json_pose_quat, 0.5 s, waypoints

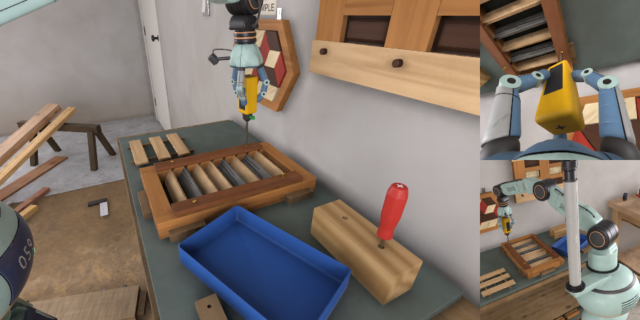R 635 229 991, 4 -2 -100, 71 70 1, 41, tips 0 -26 146, 22 15 144, -28 16 146. Base. Camera 268 -468 1207, 39 79 -47, 90 -44 0
{"arm": {"position": [0.635, 0.229, 0.991], "rotation": [0.021, 0.388, 0.921, -0.003], "gripper": 0.041, "thumb": [0.000, -0.026, 0.146], "index": [0.022, 0.015, 0.144], "middle": [-0.028, 0.016, 0.146]}, "base": [0.000, 0.000, 0.000]}

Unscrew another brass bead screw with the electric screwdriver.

{"arm": {"position": [0.636, 0.230, 0.983], "rotation": [0.018, 0.386, 0.922, -0.008], "gripper": 0.027, "thumb": [0.000, 0.001, 0.133], "index": [-0.008, -0.003, 0.126], "middle": [0.007, -0.005, 0.124]}, "base": [-0.001, 0.000, 0.000]}
